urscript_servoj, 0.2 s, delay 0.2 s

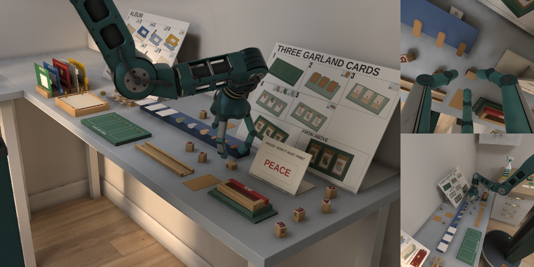R joints 13 18 81 40 -107 82, 465 -21 901, 0 0 -100, 7 -100 0, 43, tips 0 -29 153, 26 15 152, -26 15 153. Torso joints 811. Base. Camera -149 -966 1406, 45 81 -38, 87 -49 0
servoj([0.2307, 0.3058, 1.4055, 0.6966, -1.8698, 1.4270])
rq_move(180)
set_thumb([0.000, -0.029, 0.153])
set_index([0.026, 0.015, 0.152])
set_middle([-0.026, 0.015, 0.153])
set_torso([0.811])
set_base([0.000, 0.000, 0.0000])

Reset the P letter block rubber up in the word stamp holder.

servoj([0.2349, 0.3057, 1.3943, 0.6969, -1.8656, 1.4131])
rq_move(181)
set_thumb([0.000, -0.028, 0.153])
set_index([0.025, 0.015, 0.152])
set_middle([-0.025, 0.015, 0.152])
